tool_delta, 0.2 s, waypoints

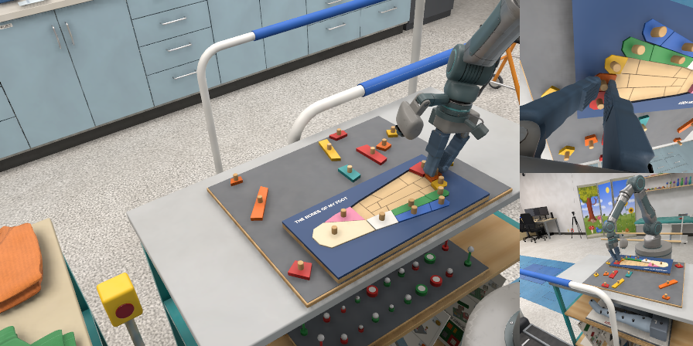R 328 662 883, -23 97 -8, -91 -24 -33, 11. Base. Camera 1508, -6 58 81, 99 11 0

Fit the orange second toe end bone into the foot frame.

R500501497500501500504 B500500500
